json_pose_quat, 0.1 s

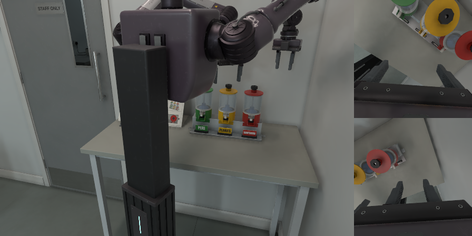R 562 -251 1260, -1 0 -100, 0 -100 0, 45. L 428 -39 1198, 0 1 -100, 78 -62 -1, 110. Base. Camera -624 -512 1491, 74 54 -39, 59 -81 -2
{"right": {"position": [0.562, -0.251, 1.260], "rotation": [0.000, 1.000, 0.001, -0.004], "gripper": 0.045}, "left": {"position": [0.428, -0.039, 1.198], "rotation": [0.005, -0.901, -0.434, -0.002], "gripper": 0.110}, "base": [0.000, 0.000, 0.000]}

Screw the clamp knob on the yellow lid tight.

{"done": true}
